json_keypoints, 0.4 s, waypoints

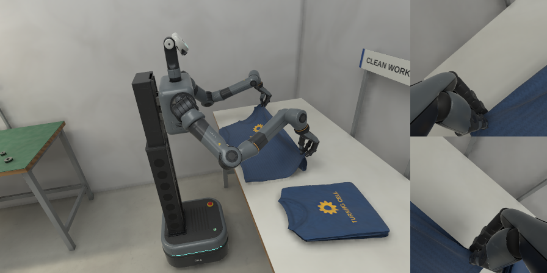R 626 -291 924, -20 0 -98, 98 2 -20, 0, tips 16 37 125, 24 52 125, 6 54 126, -13 48 121. L 621 309 925, -19 0 -98, -98 -1 19, 0, tips 16 -36 125, 24 -51 125, 6 -52 127, -13 -47 121. Base. Camera 94 -1243 1655, 5 86 -51, 99 -12 -11
{"right": {"points": [649.0, -291.1, 1041.7, 615.7, -291.6, 925.9, 635.4, -291.3, 922.0], "thumb": [16.5, 37.1, 124.8], "index": [23.9, 51.6, 125.2], "middle": [5.6, 53.7, 125.6], "ring": [-12.6, 47.8, 121.2]}, "left": {"points": [644.0, 309.5, 1042.7, 611.3, 309.4, 926.8, 631.0, 309.5, 923.0], "thumb": [16.3, -35.9, 125.1], "index": [23.8, -51.4, 125.2], "middle": [5.6, -51.6, 126.5], "ring": [-12.6, -47.5, 121.3]}, "base": [0.0, 0.0, 0.000]}

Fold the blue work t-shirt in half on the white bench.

{"right": {"points": [677.6, -290.0, 1011.3, 642.3, -290.5, 896.2, 661.9, -290.2, 892.0], "thumb": [19.5, 61.5, 115.1], "index": [22.8, 37.7, 119.0], "middle": [5.6, 46.0, 121.9], "ring": [-13.1, 48.2, 121.2]}, "left": {"points": [672.1, 309.5, 1012.9, 637.7, 309.3, 897.5, 657.3, 309.4, 893.4], "thumb": [19.3, -61.3, 116.1], "index": [22.8, -38.4, 120.2], "middle": [5.6, -42.0, 121.8], "ring": [-12.1, -47.4, 121.3]}, "base": [0.1, 0.0, 0.000]}
